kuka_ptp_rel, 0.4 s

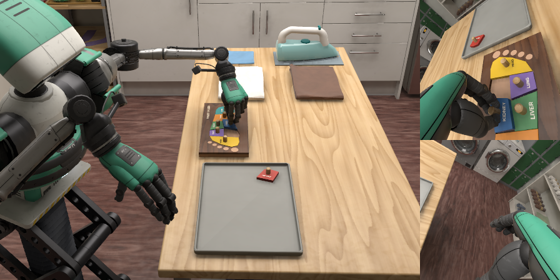R joints 105 60 -64 122 -102 97 -122, 458 -185 285, 0 0 -100, 100 0 0, 96, tips 15 -12 123, 21 106 124, 4 106 125, -13 107 122, -28 104 102. L joints 125 109 -118 87 118 -73 -72, 359 557 45, 3 -2 -100, -70 71 -3, 5, tips 15 -35 124, 24 -56 126, 6 -55 125, -10 -42 59, -22 -41 54. Torso joints 231. Base. Camera 871 -806 899, -34 77 -54, 92 38 -3

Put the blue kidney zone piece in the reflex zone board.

R: PTP_REL {A1 -0.02, A2 -0.08, A3 -0.05, A4 -0.07, A5 -0.05, A6 -0.01, A7 0.00}
L: PTP_REL {A1 -0.06, A2 -0.17, A3 0.91, A4 -0.02, A5 -0.10, A6 -0.73, A7 0.55}
L: GRIP(0.0)
L: SET_thumb({thumb_x -1.2, thumb_y 4.3, thumb_z 1.3})
L: SET_index({index_x 0.7, index_y -2.3, index_z 0.4})
L: SET_middle({middle_x 0.1, middle_y -2.0, middle_z 1.5})
L: SET_ring({ring_x -0.2, ring_y 0.7, ring_z 0.8})
